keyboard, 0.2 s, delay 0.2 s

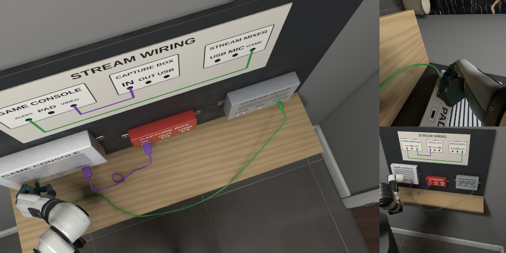R -423 1068 145, -25 63 73, -95 0 -32, 1, tips 19 34 107, 19 56 108, 7 45 63, -10 43 56, -22 42 51. Base. Camera 2037, 0 96 29, 100 0 0

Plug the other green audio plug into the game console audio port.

> r1 s1 z17 thumb -1 -6 0 index -1 10 -1 middle 0 -1 6 ring 0 -4 3 little 0 -2 4
